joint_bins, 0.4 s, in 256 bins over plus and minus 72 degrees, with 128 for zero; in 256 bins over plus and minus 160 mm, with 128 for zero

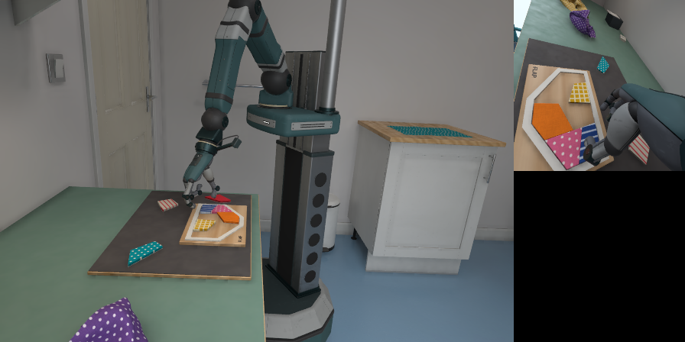R joints -34 45 115 -9 19, 466 306 56, -21 10 -97, 93 31 -17, 39, tips 15 10 115, 15 83 116, 6 44 74. Torso joints 702. Base. Camera 788 1168 434, -47 -83 -29, -88 48 5

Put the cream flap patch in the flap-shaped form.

147 131 132 112 127 102 128 128 128 128 128 128 128 128 128 128 128 128 128
